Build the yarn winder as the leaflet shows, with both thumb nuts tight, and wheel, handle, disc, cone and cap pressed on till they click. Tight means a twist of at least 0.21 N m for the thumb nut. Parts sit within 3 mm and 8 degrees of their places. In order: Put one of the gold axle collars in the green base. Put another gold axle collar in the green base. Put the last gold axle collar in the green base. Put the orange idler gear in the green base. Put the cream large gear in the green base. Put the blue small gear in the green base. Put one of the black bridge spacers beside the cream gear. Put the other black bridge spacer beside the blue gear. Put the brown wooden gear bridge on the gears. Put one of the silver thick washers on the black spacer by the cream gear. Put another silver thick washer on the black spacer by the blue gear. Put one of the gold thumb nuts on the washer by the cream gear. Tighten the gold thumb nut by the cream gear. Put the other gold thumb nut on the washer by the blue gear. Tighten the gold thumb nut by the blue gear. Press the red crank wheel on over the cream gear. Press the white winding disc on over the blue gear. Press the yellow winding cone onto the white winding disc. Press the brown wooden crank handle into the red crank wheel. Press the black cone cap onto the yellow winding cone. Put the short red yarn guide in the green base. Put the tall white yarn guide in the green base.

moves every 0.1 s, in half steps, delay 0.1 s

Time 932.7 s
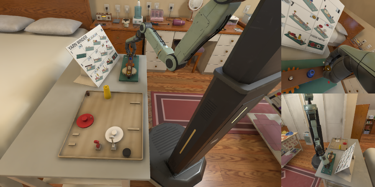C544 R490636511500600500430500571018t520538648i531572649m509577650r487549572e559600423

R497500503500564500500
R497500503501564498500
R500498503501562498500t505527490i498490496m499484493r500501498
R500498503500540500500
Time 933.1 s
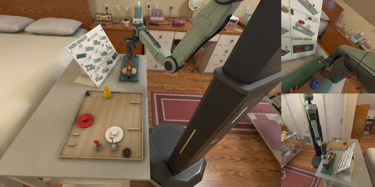C544 R489636511500600500472500596018t518537648i531572649m508577650r487550569e556600420

hold
hold
R503498503500530500500
R503498503498560499500
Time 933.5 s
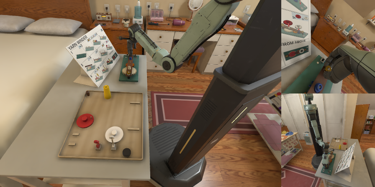C544 R489636512499600500489500599017t517537648i531571649m508577650r487551567e553599420

R502500504498572499500
R503500503498578499500t507527490i498491497m499482492r500501500
R507498501500572497500
R508498499500544497500t507527490m499480492
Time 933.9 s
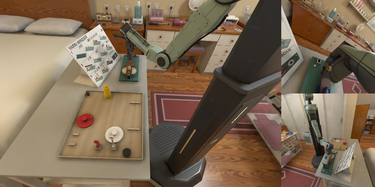C544 R488636512499600500538500592015t518539647i530569648m508578650r487551567e544594425

hold
Ri499495499
Rt507526491
Rt507524492i499496499m498480492
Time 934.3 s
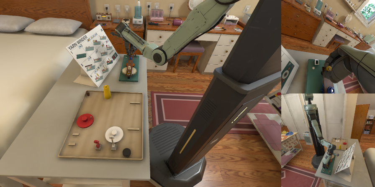C544 R489636513500600501555499584015t518539648i530568648m509578651r487552567e539591427

R505500497496512499500t507522493m498482493
R507500498496538499500t507520494i499498499m498483494
R507500498497564500500t507518494i499499499m498484493
R507500498497574500500t508518495m498485494
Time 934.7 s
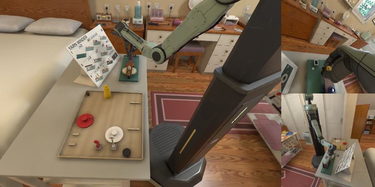C544 R489636513500600501565500576016t517538648i530568649m510579651r487552567e536589429

R507502495497566497500t504515496m498483493
R505500491497538497500t500515495m497481492
Rt500517494i500496498m498480491
R504502493i499495498
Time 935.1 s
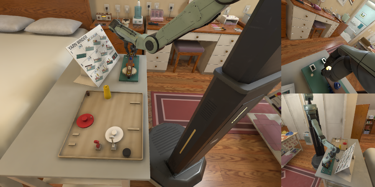C544 R489635514500600502591499542013t524541648i530568648m509579651r487552567e527579438

Rt499517494
Rt499511496i499497499m499487495
Rt500503499i500499500m499497499
Rt501500500i500501500m499500500
Rt501500500m500501500
Rt500499500i500502500m500501500
hold
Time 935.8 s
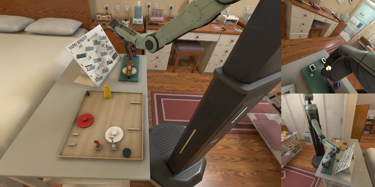C544 R489635514500600502591499542016t524540648i530568648m508581651r487552567e527578438

Rt499497500i500504500m500502500
Rm500502499
Rt500498500i500504500
Rm500500499
R501502496497492500500t500498500i499503500m500501500r500500501
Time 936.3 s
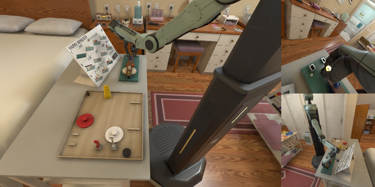C544 R489635513500600501591499541022t523537648i531572648m508583651r487552567e527578438

R501502496497462500500t498495500i499508501r500498505
R501502496497436500500t497494501i499510502m500500499r500497508
R501502496500426500500i500508502m500499500r500497508
R500500497502422501500t498497501i501502501m500499500r500499507
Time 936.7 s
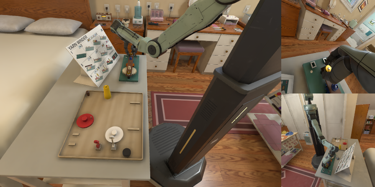C544 R489636513500600499577500564030t522533648i530581649m508583650r487550572e533585433

R501502498500420500500
R501502498500422500500r500500503
R501502496502424501500t499500500i500499500
R503500497502428501500
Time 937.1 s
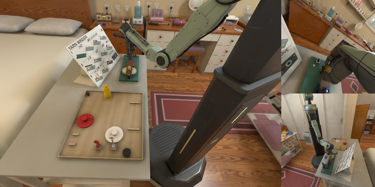C544 R489636512501600499528500596034t520530649i531583650m508583650r487548579e546595424

R501500498500432503500
R500500500499434502500
R503502500499434502500
R503500500500434503500
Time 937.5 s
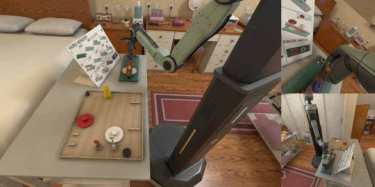C544 R490636512501600500475500597033t520530649i531582650m508583650r487548580e555600420

R501502498500436503500
R501500498499436502500
R502500501499436502500
R502500501499434502500
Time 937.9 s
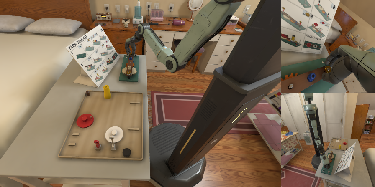C544 R490636511501600500432500573033t519530649i531582650m508583650r487548580e559600423

R502500501499434502500t500503500i500498500m500497500
R503500500499432502500t500504499i500499500m500498499
R503500500497430500500t501511498i500495499m500495498r500500498
R502500501497428500500t500503500i500497500m500497500r500500501
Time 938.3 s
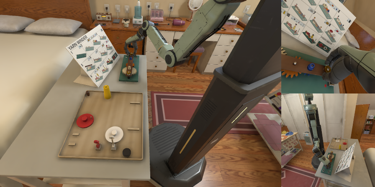C544 R490636511500600501405500530030t520532649i531581650m508581650r487548580e559596432

R500498503497424500500t500498500i500496500m500496500r500500501
R500498503499422502500i500497501m500502501r500500501
R500498503499470502500t499498500i500495500
R500498500497536500500t499501500i500499500m500499500
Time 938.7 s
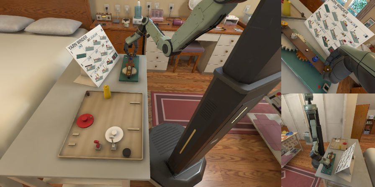C544 R491636512500600501404500473025t520533648i531577650m508578650r487548580e554587447

R499498494498570499500t501514497i499495498m500492498r500500498
R498498496500578500500t502525492i498490496m499486495r500500496
R498500499500576500500t503530489i498487495m499486494
R497500500502572501500t505528490m499486494r500500496
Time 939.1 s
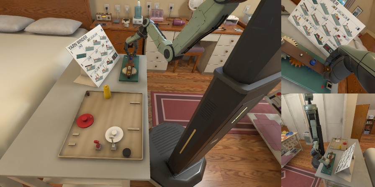C544 R491636511500600500401500514020t518536648i530573649m508576649r487548578e558594436

R496498502502562501500t508528490i498488496m499485494r500500497
R497498503503536500500t510529490r500500497
R501498506503512500500t507527490i498492497m499483493r500501497
Rt508528490r500501497
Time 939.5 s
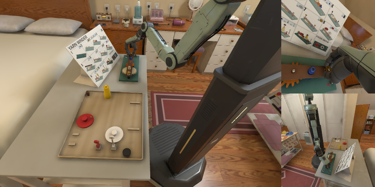C544 R490636511500600500416500554016t517538647i530569648m508577650r487548574e560599426

R501498506500502500500
Rr500501497
hold
R501498506500506500500
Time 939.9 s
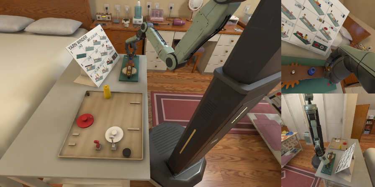C544 R490636511500600500417500555016t517538648i530569648m508577650r487549570e560599426

R501498506500530500500t508528490r500501498
R501498506501556498500
R501498506501566498500
R501500506500566500500
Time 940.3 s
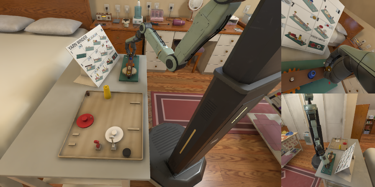C544 R490636511500600500430500572016t516538648i530569648m508578650r487551568e559600423

R502500507500568500500t511528490i499495499m499481492r500501500
R502498507501554498500
R501498506501526498500t514528490m499480491
Rt505525490i499495498m499477490
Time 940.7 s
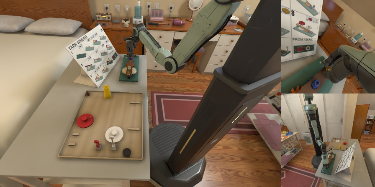C544 R489636511499600500469500595013t521541647i530566648m508578650r487552567e556600419

R506498505t503524491i500497499
Rt502523492m499478491
R505500504500516497500t502522493i499498500m498480492
R505500504500544497500t501521493i499500500m498482493
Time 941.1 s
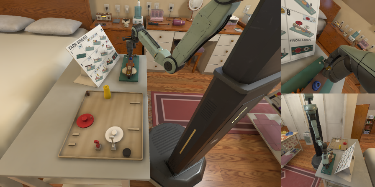C544 R489636511499600500471500596012t523541647i530565648m509578650r487552567e556600419

R505500504498564499500t501518494i500502500m498484493
R506500505498572499500t503516495i500504501m498484493
R509502505498576499500t500510497m498484494
R510500500500562497500i500501501m498482493
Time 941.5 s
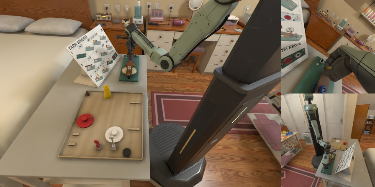C544 R488636512499600500512500599009t524544647i530566648m509578651r487552567e549597422

R508500496498532496500t498509497i500496499m498484494
R508502496
Rt500509497i500498499m498485494
hold
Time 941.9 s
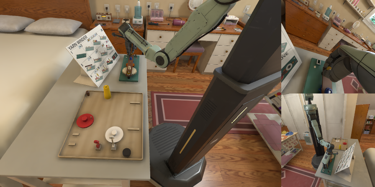C544 R488635513499600501539499592012t521541648i530565648m509579651r487552567e543594425

R507502495497510497500t500518493i499497498m499479490r500500501
R505502497497524497500t501531487i498490496m499473487
R505502497498526499500t501532486i498489495m499473486
R505502497498514499500t501533486m498472486
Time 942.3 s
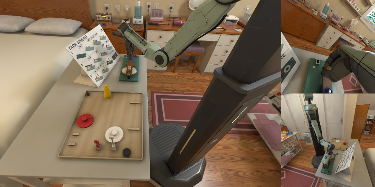C544 R489635513499600501547500588011t523541648i530564647m508578651r487552568e541593426

Rr500500499
Ri498492497m498471486
Rt500533486
Rt499519493i499496498m503482492
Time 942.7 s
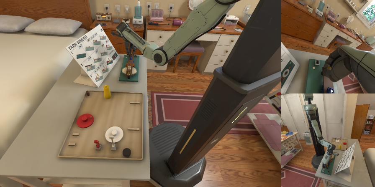C544 R489635513499600501552500586008t523542648i529562646m503577650r487552567e540592427

R508500491497502497500t495492502i501503501m504499500r500500501
Rt495491502m503503501
Ri500500499m501503500
Rt495494501
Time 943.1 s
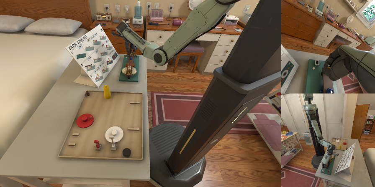C544 R489635513499600501552500585006t528546647i530564647m504578651r487552568e540592427

Ri500500499m500501499
Rt497494500i500503500m500504500
Rt495488501i501514502m501508500r500498505
R503502497t495487501i501519503m503508500r500497508
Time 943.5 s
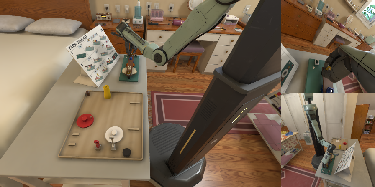C544 R489635513500600501552500585015t524539648i530566647m504581650r487552568e540592427

Rt497492501i500520503m503503500r500497508
Rt499498500i500509501m502499499r500499506
Ri500501500m501497499r500500504
Ri500497500m500497500
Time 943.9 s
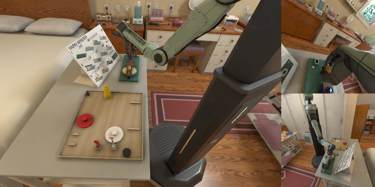C544 R490636512500600500552500585040t519527649i531587650m508587650r487548577e540592427

Ri500497500m500498500
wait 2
Rt500502500i500498500m500498500
Rt500504499m500498499
Rt500500501i500499500m500499500
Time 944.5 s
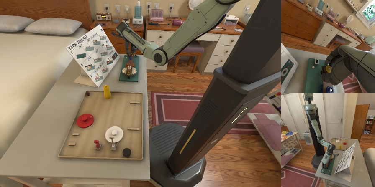C544 R490636512500600500552500585035t520529648i531583650m508583650r487549579e540592427

Rt500501500i500499500m500499500
R500500500500486500500t501510498i499495499m500495499r500500498
R500500500500454500500t500502500i500498500m500498500r500500501
R501500498500452500500t500503500i500496500m500496500
R501500498502496501500t499500502m501502501
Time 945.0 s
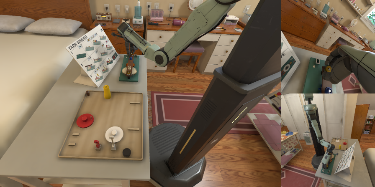C544 R489636512501600500538500593025t520536647i530579649m508580649r487549578e543594425

R500500500502538501500t499503500i500496500
R497500500500552500500t500504500i500496500m500502500
R499500502500546500500t500505500i500496501
R500500500500526500500t500503499i500499500m500497499r500500499
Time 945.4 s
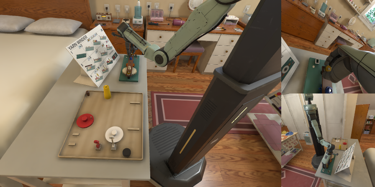C544 R489636512500600500552500585023t519536649i531576650m508582650r487549580e540592427

Rt502517495i499493498m500490497r500500497
Rt503526490i498488495m499485495r500500496
R500498500t503528489i498487495m499484494
R502498501500506500500t504533485i497485494m499481492r500500497
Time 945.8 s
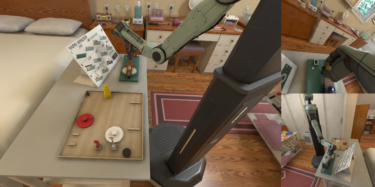C544 R489636512500600500561500579016t520541648i531573649m508580650r487549578e538590428

R502498501500520500500t504533485r500500497
R503498500500526500500t504535484i498485494m499479491r500500497
R503498500498516499500r500500497
Rt507535484r500501497
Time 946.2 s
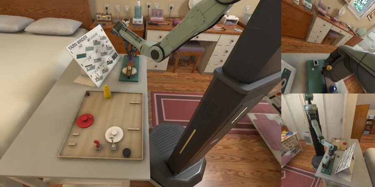C544 R489636513500600501570500572015t518542648i530571649m508581650r487549574e535588430

Ri498492497m499477491r500501497
R507498498500502500500i498495498r500501497
hold
Rm498477490r500501498
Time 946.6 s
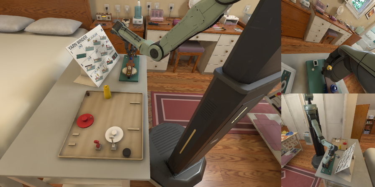C544 R489636513500600500571500571012t518542647i530565647m509581650r487550570e534587431

Rt505522492i499496499m499485495
R506498499t501504499i500499500m500497499r500500501
Rt500499500i500501500m501500500
Rm500501500
Rt500500499i500501500
Rt501500500i500502500m500501500
Rt501497499i500505500m500504499
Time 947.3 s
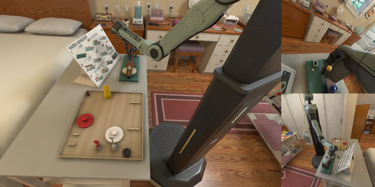C544 R489636513500600500571500570016t517539648i531566647m509583651r487550570e534587431

Rt502489500i501514501m500508499r500499504
Rt502489500i501519502m500506499r500499506
Rt501492501i500518502m499502500r500499507
Ri499506502m499498500r500499506
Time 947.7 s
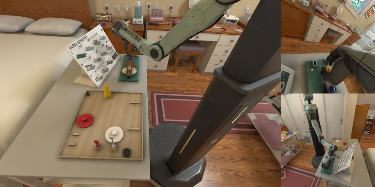C544 R490636513500600500571500570037t519529648i532582649m509590649r487549574e534587431

Rt500500501i499499501m500497500
Rm500497500
Rm500497500r500500501
Rm500497500
R500494500
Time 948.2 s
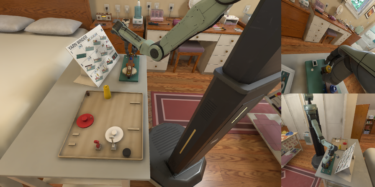C544 R490636513500600500571500570038t519528649i531584650m508586650r487548579e534587431

R498478499
R495466493500498500500
R484466482500496500500
R474472466500492500500
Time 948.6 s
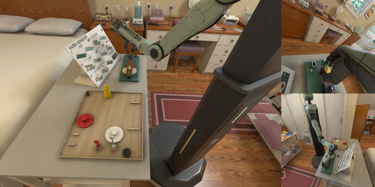C544 R489631512500600500571500570036t519529649i531584650m508584649r487548580e534587431

R460476448500488500500
R450482435500484500500
R443488424500482500500
R443494419498480499500
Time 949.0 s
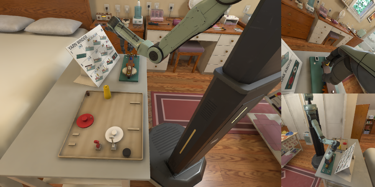C544 R481626501500600501564500576036t519529649i531584650m508584649r487548580e532588425

R442496416497480500500
R446498414499480502500
R448500413500480500500
R449502411500480500500
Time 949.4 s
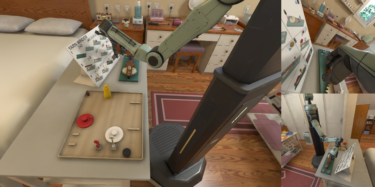C544 R468625483500600500552500585036t519529649i531584650m508584649r487548580e530590416

R452502411497480500500
R455504411497478500500
R457506410499478502500
R460506407499480502500
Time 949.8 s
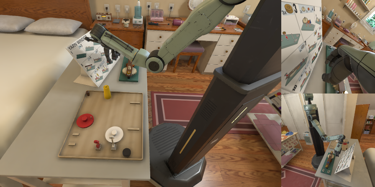C544 R457625463500600500538500593036t519529649i531584650m508584649r487548580e528592407

R461504406499480502500
R464506405498478499500
R467506405498478499500
R468506404499480502500
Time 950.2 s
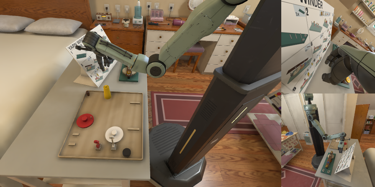C544 R448627442500600501522499598036t519529649i531584650m508584649r487548580e528592398

R471508403499480502500
R475510402497480500500
R478510401497480500500
R481508401500478500500
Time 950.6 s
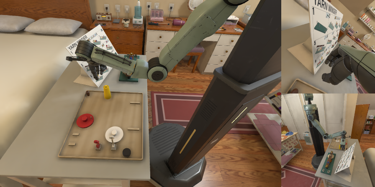C544 R442628420500600500507500600036t519529649i531584650m508584649r487548580e527593390

R483508401500478500500
R486508400497480500500
R486510400497480500500
R489510400499480502500
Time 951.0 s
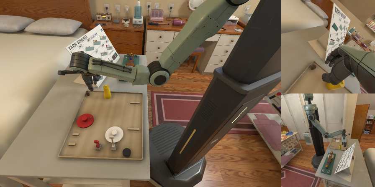C544 R438630397500600500490500600036t519529649i531584650m508584649r487548580e528592382

R493508398499480502500
R496508401498480499500
R498510402498480499500
R500510409499482502500
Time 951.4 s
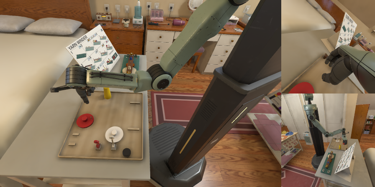C544 R436633375500600501475500597036t519529649i531584650m508584649r487548580e528591373

R502508422499484502500
R503506437497488500500
R501504454497492500500
R500502472500494500500
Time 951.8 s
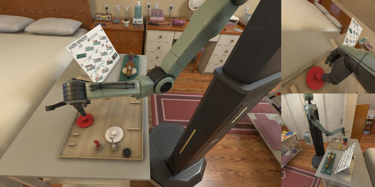C544 R436635357500600500464500593036t519529649i531584650m508584649r487548580e528590367

R501502486
hold
hold
hold
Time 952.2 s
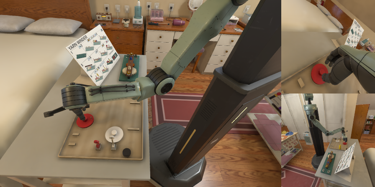C544 R437635353500600501461499592036t519529649i531584650m508584649r487548580e528589365

hold
hold
R500498500
hold
hold
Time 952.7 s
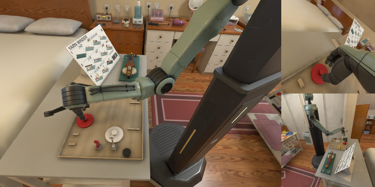C544 R437635353500600500461500592036t519529649i531584650m508584649r487548580e529589365

hold
R500512500
R500528500
R502540501
R502542501
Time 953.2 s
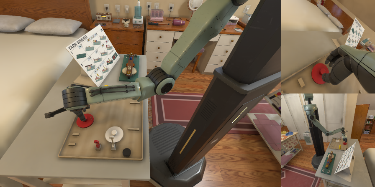C544 R437638353500600500461500592036t519529649i531584650m508584649r487548580e529589365

R500536500
R500524500
R500512500
hold
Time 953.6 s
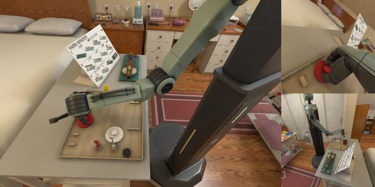C544 R436646353500600500461500592036t519529649i531584650m508584649r487548580e529590365

hold
Rt500502500i500499500m500499500
Rt500505500i500495500m500496500
hold
Rt500505500i500495500m500496500
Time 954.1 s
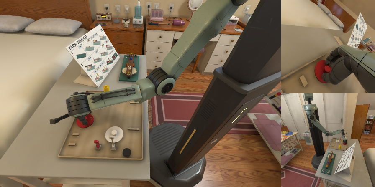C544 R437646353500600500461500592033t519530649i531582650m508583649r487548580e529590365

Rt500504500i500495500m500496500
Rt500504500i500495500m500496500
Rt500504500i500495500m500496500
Rt500505500i500495500m500496500
